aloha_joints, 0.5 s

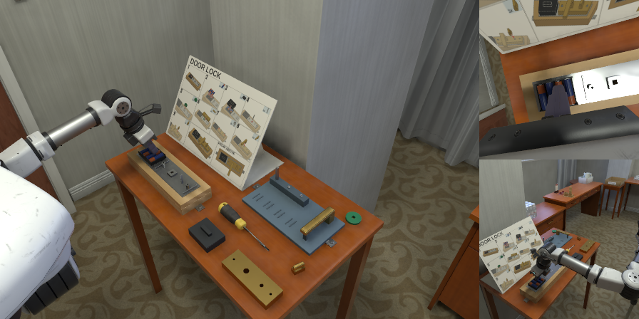R joints -75 84 84 94 95 76 2, 789 229 80, 32 -12 -94, -35 -94 0, 0. Torso joints 628. Base. Camera 79 -504 865, 66 38 -65, 48 -88 -4
[-1.304, 1.462, 1.471, 1.638, 1.662, 1.329, 0.032, 0.00, 0.628, 0.000, 0.000, 0.000]

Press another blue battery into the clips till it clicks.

[-1.308, 1.474, 1.464, 1.659, 1.651, 1.340, 0.016, 0.00, 0.627, 0.000, 0.000, 0.000]
